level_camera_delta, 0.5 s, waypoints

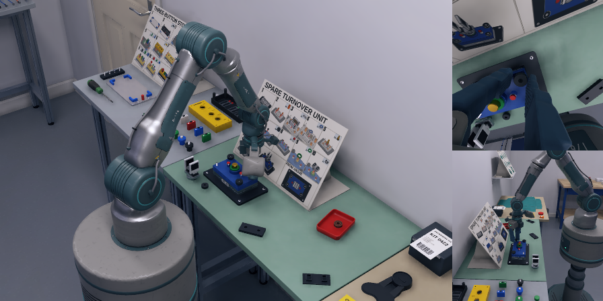R 61 1286 1649, -1 100 0, -2 0 -100, 29. Base. Camera 2218, -1 58 81, 100 2 0

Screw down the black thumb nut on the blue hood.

R506503503500439500500 B500500500
